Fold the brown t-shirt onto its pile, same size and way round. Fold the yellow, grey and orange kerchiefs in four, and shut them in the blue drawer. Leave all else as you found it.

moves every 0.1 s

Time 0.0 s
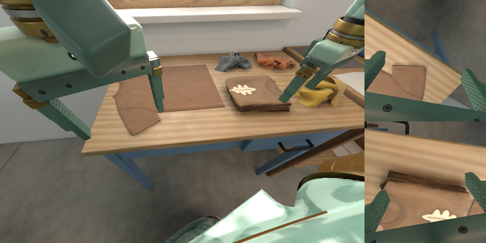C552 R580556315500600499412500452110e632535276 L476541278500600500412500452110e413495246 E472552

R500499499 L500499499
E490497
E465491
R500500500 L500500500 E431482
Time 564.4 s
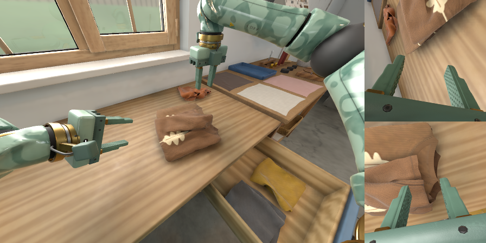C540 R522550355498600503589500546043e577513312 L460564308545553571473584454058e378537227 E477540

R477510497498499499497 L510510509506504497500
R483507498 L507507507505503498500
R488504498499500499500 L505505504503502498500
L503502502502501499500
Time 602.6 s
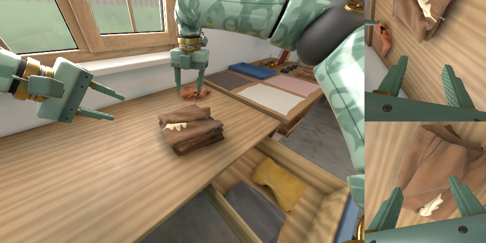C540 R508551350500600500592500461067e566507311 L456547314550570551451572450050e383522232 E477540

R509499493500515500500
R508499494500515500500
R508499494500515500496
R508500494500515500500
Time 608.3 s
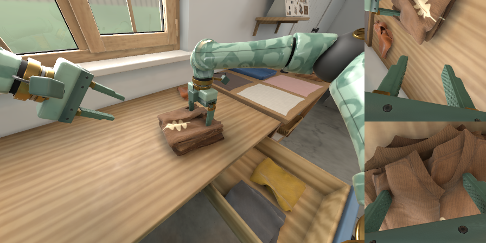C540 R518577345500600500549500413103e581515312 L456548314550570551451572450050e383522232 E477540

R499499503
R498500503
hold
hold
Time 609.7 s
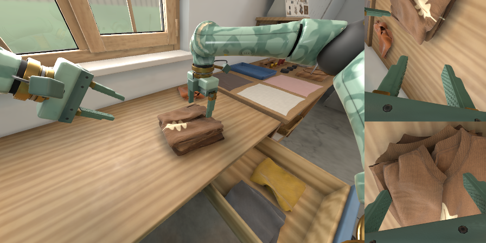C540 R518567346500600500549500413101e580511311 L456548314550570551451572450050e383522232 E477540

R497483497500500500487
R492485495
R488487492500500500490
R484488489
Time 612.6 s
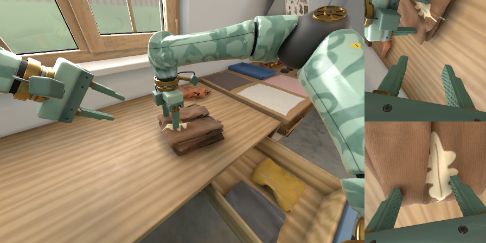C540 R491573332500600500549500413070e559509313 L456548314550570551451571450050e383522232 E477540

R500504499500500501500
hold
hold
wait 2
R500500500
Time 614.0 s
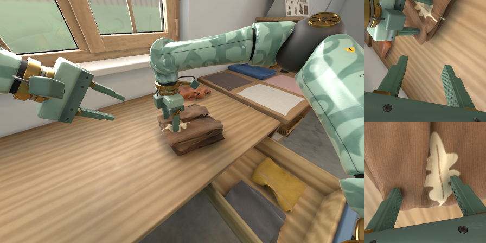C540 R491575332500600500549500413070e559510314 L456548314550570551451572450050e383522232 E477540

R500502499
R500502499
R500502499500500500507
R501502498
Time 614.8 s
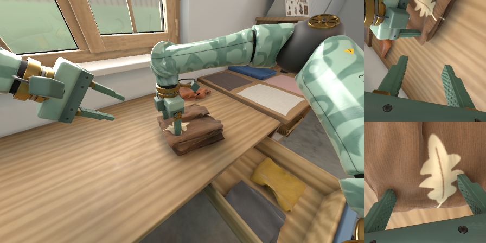C540 R491577331500600500549500413089e560511314 L456548314550570551451572450050e383522232 E477540

R502501497500500500505
R502501497
R502500497500500500506
R502501497
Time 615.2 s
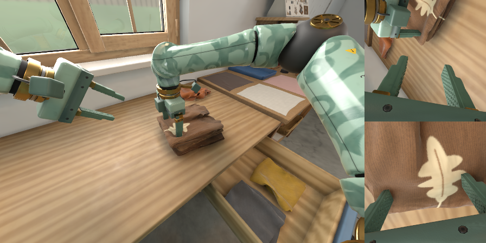C540 R492577330499600500548501413100e561511314 L456548314550570551451572450050e383522232 E477540

R501501497
hold
R501501498
hold
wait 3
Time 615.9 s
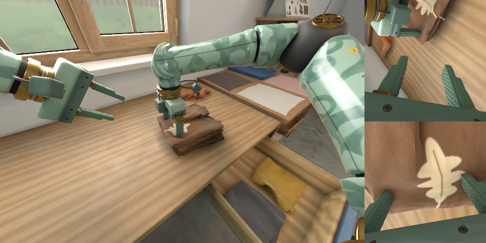C540 R492577330499600500549501413100e561511314 L456548314550570551451572450050e383522232 E477540

R500496499
R500492499
R500486499500500499500
R500481499500501499500
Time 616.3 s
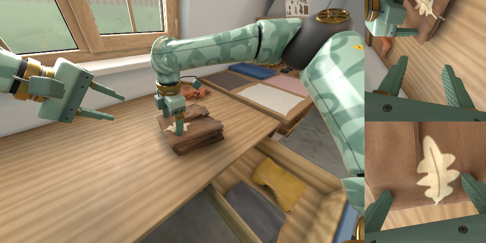C540 R492573330500600500548500412100e561509313 L456548314550570551451571450050e383522232 E477540

R500478499
R501479499499500499496
R502482500
R503486502500500500492
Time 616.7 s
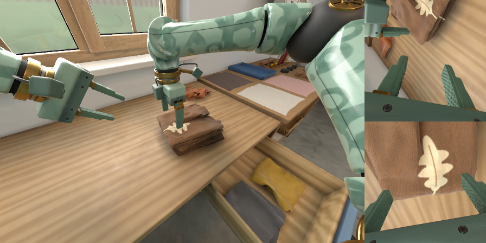C540 R492565330501600499548499412100e560505311 L456548314550570551451572450050e383522232 E477540

R507487504
R511488506500500500488
R514489508
R516490509500499500496
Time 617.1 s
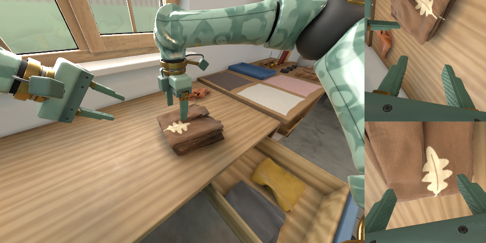C540 R497561333500600499548499412084e564504310 L456548314550570551451572450050e383522232 E477540

R519491511
R522491513500499500496
R525492515
R526494515500500500496
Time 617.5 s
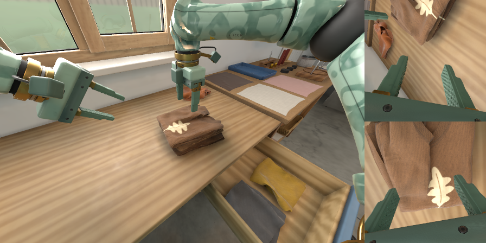C540 R505558338500600499549499413080e571504310 L456548314550570551451572450050e383522232 E477540

R526496515
R524497514e514500497
R519498511e510499497
R513498507e507501499
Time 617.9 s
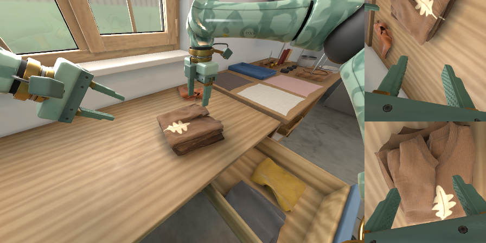C540 R515557344500600499549499413076e577505309 L456548314550570551451572450050e383522232 E477540

R507499503
hold
hold
R500500500
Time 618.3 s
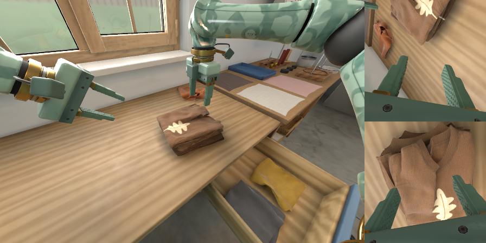C540 R517557345500600499549499413076e578506309 L456548314550570551451572450050e383522232 E477540

hold
R501502500
R503505500
R505509501501502500500
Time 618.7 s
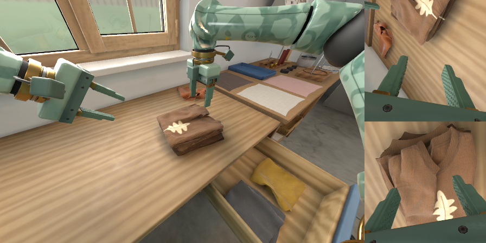C540 R517559345500600499549499413076e579507309 L456548314550570551451572450050e383522232 E477540

R505512501501503500500
R505515501500503500500
R505517501500503500503
R504518501
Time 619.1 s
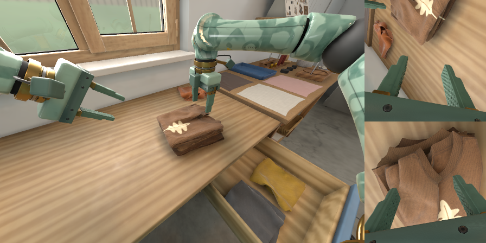C540 R519565346500600500545500411079e581510310 L456548314550570551451571450050e383522232 E477540

R502518500501502500500
R501517500
R501515499
R500512499
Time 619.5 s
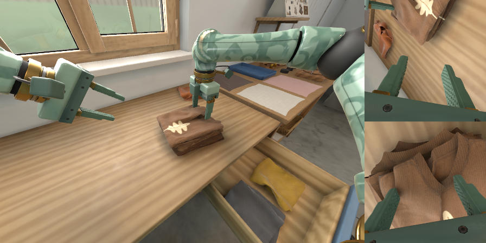C540 R520573346501600500543500410079e582514311 L456548314550570551451571450050e383522232 E477540

R500507500
R500503499
hold
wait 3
R500500500
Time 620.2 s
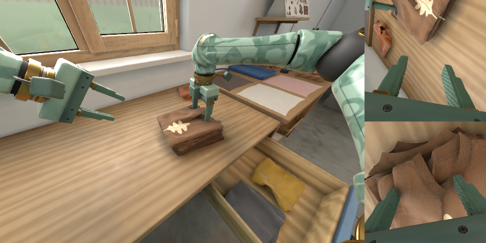C540 R520574346501600501544500410079e582515312 L456548314550570551451572450050e383522232 E477540

R500501500
R500502499
R500502499
hold
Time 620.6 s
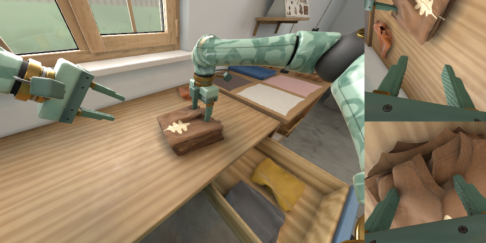C540 R520575346501600501544500410079e582515312 L456548314550570551451572450050e383522232 E477540

R500501500500500500497
R500502499
R500502499
R501502499
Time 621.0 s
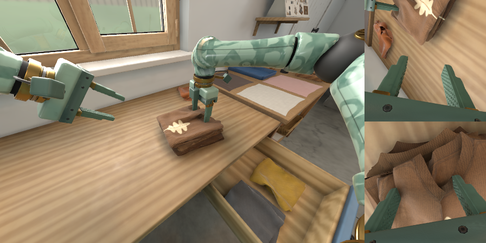C540 R519576346501600501544500410076e582516312 L456548314550570551451572450050e383522232 E477540

R501502499
R500502499
R500502500500500500507
R500502501
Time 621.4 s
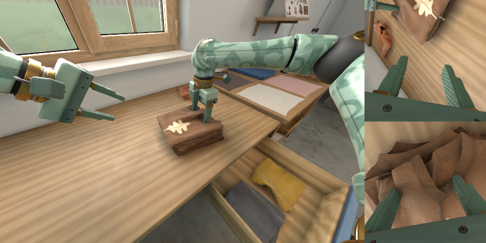C540 R520577346501600501544500410078e582516312 L456548314550570551451572450050e383522232 E477540

R500502501500500500511
R499502502
R498501502500500500505
R498501503
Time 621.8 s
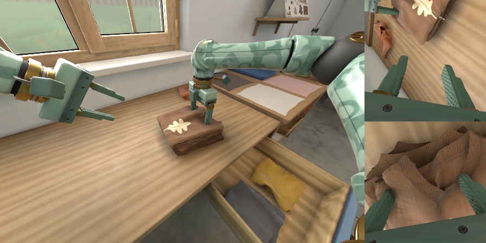C540 R519578347501600500544500410094e581517313 L456548314550570551451572450050e383522232 E477540

R499501503500500500506
R499501503
R499501502500500500505
R499501503
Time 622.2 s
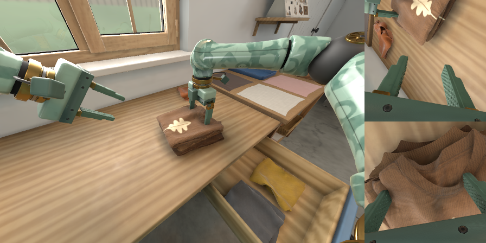C540 R518578348501600500544500410104e580517313 L456548314550570551451572450050e383522232 E477540

R499500503500500500506
R498499503
R498500503
R499501502
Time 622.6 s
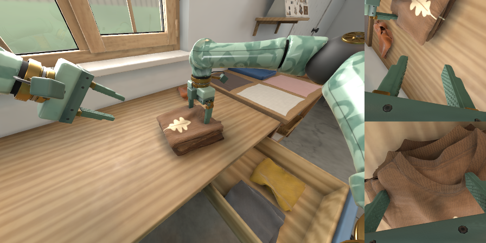C540 R518578349501600500544500410110e579517314 L456548314550570551451572450050e383522232 E477540

hold
hold
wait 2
R500497500
R500493500
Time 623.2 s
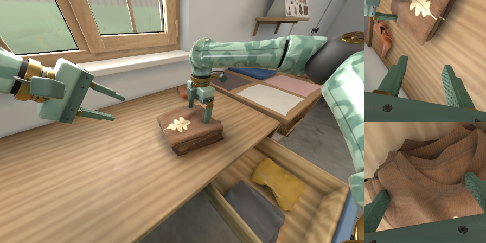C540 R518577350501600500544500410110e579517314 L456548314550570551451572450050e383522232 E477540

R500488500500500501500
R500484500
R501480500
R500479499501500500493
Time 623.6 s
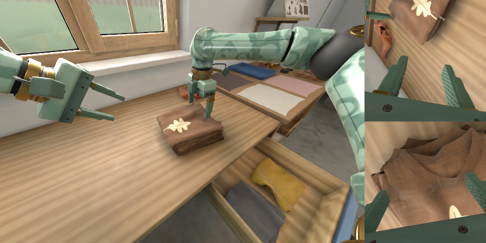C540 R518570350500600500544500410110e579514313 L456548314550570551451572450050e383522232 E477540

R501479500502497500500
R501480502502493501489
R503481505503490501500
R504481508504489500490
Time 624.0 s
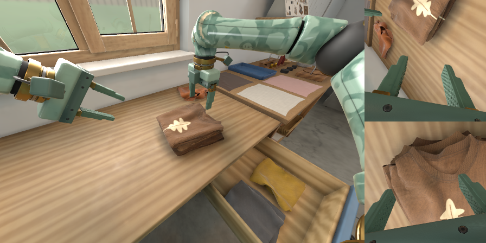C540 R519562351499600504553504415082e580512311 L456548314550570551451572450050e383522232 E477540

R505482511505488500500
R506483513505488500489
R507484515505488500500
R508484517504489500492
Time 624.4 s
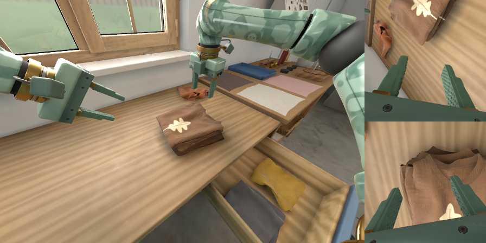C540 R521555357498599511567509426063e580511311 L456548314550570551451572450050e383522232 E477540

R508486517504490501500
R508489516504491501497
R506492513503493500500
R504494509502495500500
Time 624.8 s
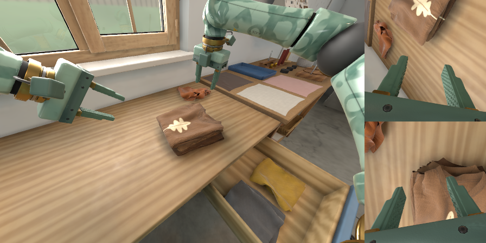C540 R524551364495599514575513435060e581512311 L456548314550570551451571450050e383522232 E477540

R502496504501497500500
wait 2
R500500499
R500500500
R501500503501501500500
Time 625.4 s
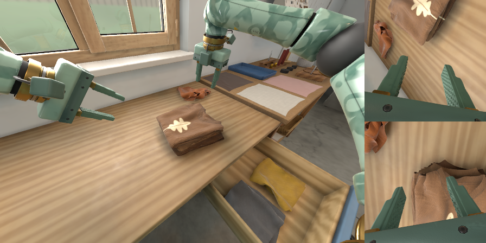C540 R525551365495599515576513437060e580512311 L456548314550570551451572450050e383522232 E477540

R501500508502502500500
R501501514503504501500
R501502519504505501494
R502503522505506501500e492501503
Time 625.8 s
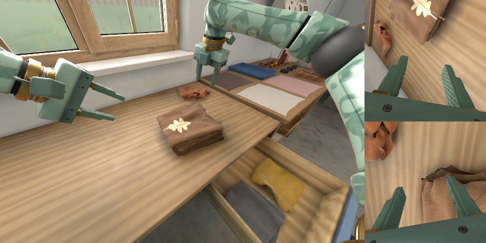C540 R525552370495598519573516433055e579513312 L456548314550570551451571450050e383522232 E477540

R502505524505507501500
R502506525505507501500
R502508525505507501494
R502509523506507501500
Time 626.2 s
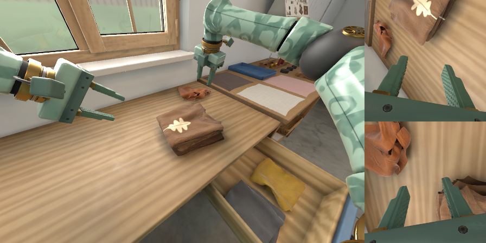C540 R526554381497597525566521428048e574515314 L456548314550570551451571450050e383522232 E477540

R502511522506507501496
R502512521505506501500
R502514520505506501500
R502515518505505501500
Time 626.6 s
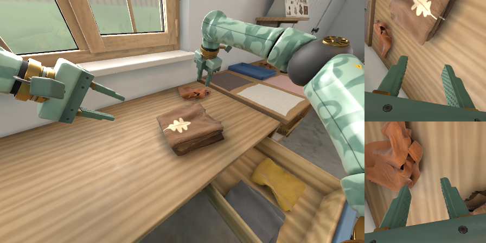C540 R527560390498595532558527424044e571519316 L456548314550570551451571450050e383522232 E477540

R501514514504505501496
R501511510503504501500
R501508507
R501504503501501500500
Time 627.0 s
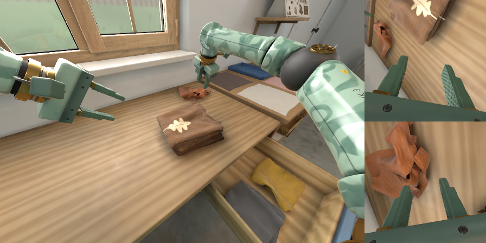C540 R527565395499593536554531422040e569522317 L456548314550570551451571450050e383522232 E477540

hold
hold
hold
R501500502
